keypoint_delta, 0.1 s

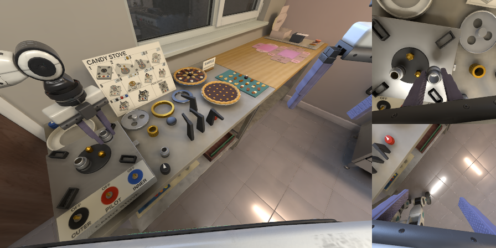R 349 212 238, 0 100 0, 96 0 -27, 128. L -289 364 259, 0 100 1, 53 -1 85, 37. Base. Camera 494, 0 76 65, 100 0 0

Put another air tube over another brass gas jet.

R500500500500500500500500500 L451489485496500489505499506 B500500500
